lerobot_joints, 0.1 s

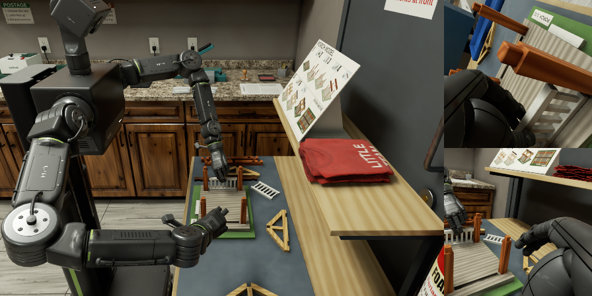R joints 19 74 -37 96 144 -50 -51, 446 -282 207, -14 64 -76, 76 56 33, 73, tips 13 -4 104, 20 82 105, 5 82 105, -8 34 56, -18 33 50. L joints 98 31 -142 102 13 -3 44, 487 82 98, 35 0 -94, 2 100 1, 8, tips 13 -28 105, 18 -49 107, 4 -49 105, -8 -34 55, -18 -33 50. Torso joints 749. Base. Camera 481 -918 812, 0 87 -50, 100 0 0
{"right_j1.pos": 19.2, "right_j2.pos": 74.2, "right_j3.pos": -36.8, "right_j4.pos": 95.5, "right_j5.pos": 143.7, "right_j6.pos": -49.9, "right_j7.pos": -51.3, "right_grip.pos": 91, "right_thumb_x.pos": 12.9, "right_thumb_y.pos": -3.5, "right_thumb_z.pos": 104.1, "right_index_x.pos": 20.1, "right_index_y.pos": 82.3, "right_index_z.pos": 104.9, "right_middle_x.pos": 5.5, "right_middle_y.pos": 82.0, "right_middle_z.pos": 105.4, "right_ring_x.pos": -8.0, "right_ring_y.pos": 33.6, "right_ring_z.pos": 55.8, "right_little_x.pos": -18.1, "right_little_y.pos": 32.7, "right_little_z.pos": 49.8, "left_j1.pos": 97.7, "left_j2.pos": 30.7, "left_j3.pos": -141.7, "left_j4.pos": 102.3, "left_j5.pos": 13.2, "left_j6.pos": -3.1, "left_j7.pos": 43.7, "left_grip.pos": 10, "left_thumb_x.pos": 12.7, "left_thumb_y.pos": -28.4, "left_thumb_z.pos": 104.9, "left_index_x.pos": 17.6, "left_index_y.pos": -49.3, "left_index_z.pos": 106.6, "left_middle_x.pos": 3.8, "left_middle_y.pos": -49.4, "left_middle_z.pos": 105.2, "left_ring_x.pos": -8.3, "left_ring_y.pos": -33.7, "left_ring_z.pos": 55.2, "left_little_x.pos": -18.1, "left_little_y.pos": -32.8, "left_little_z.pos": 50.1, "t1.pos": 749.0, "forward.pos": 0.0, "left.pos": 0.0, "turn_left.pos": 0.0}

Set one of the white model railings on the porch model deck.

{"right_j1.pos": 19.1, "right_j2.pos": 74.3, "right_j3.pos": -36.8, "right_j4.pos": 95.6, "right_j5.pos": 143.7, "right_j6.pos": -49.8, "right_j7.pos": -51.4, "right_grip.pos": 91, "right_thumb_x.pos": 12.7, "right_thumb_y.pos": -3.5, "right_thumb_z.pos": 104.1, "right_index_x.pos": 20.2, "right_index_y.pos": 82.4, "right_index_z.pos": 104.8, "right_middle_x.pos": 5.0, "right_middle_y.pos": 82.2, "right_middle_z.pos": 104.6, "right_ring_x.pos": -8.1, "right_ring_y.pos": 33.6, "right_ring_z.pos": 55.2, "right_little_x.pos": -17.7, "right_little_y.pos": 33.3, "right_little_z.pos": 50.4, "left_j1.pos": 100.4, "left_j2.pos": 31.1, "left_j3.pos": -142.6, "left_j4.pos": 105.3, "left_j5.pos": 14.1, "left_j6.pos": -4.4, "left_j7.pos": 44.4, "left_grip.pos": 15, "left_thumb_x.pos": 12.7, "left_thumb_y.pos": -26.4, "left_thumb_z.pos": 105.0, "left_index_x.pos": 16.6, "left_index_y.pos": -52.3, "left_index_z.pos": 106.6, "left_middle_x.pos": 3.8, "left_middle_y.pos": -52.5, "left_middle_z.pos": 105.2, "left_ring_x.pos": -8.3, "left_ring_y.pos": -33.7, "left_ring_z.pos": 55.3, "left_little_x.pos": -17.9, "left_little_y.pos": -32.8, "left_little_z.pos": 50.2, "t1.pos": 749.0, "forward.pos": 0.0, "left.pos": 0.0, "turn_left.pos": 0.0}
